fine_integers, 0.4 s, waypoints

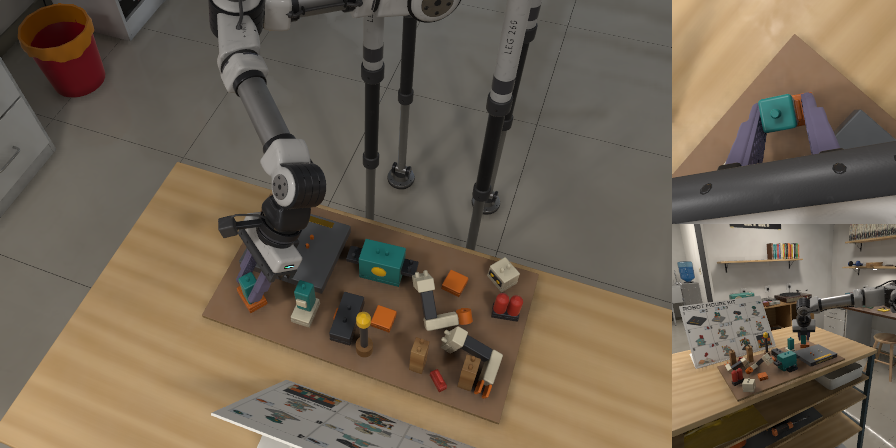R 840 -102 60, 42 -30 -85, -58 -81 0, 33. Base. Camera 1264 283 1025, -51 -26 -82, -39 92 -5
83962,-10188,6046,27365,-8790,7642,3320,0,0,0

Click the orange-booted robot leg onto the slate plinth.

83962,-10190,6087,27370,-8792,7652,38,4,-8,0
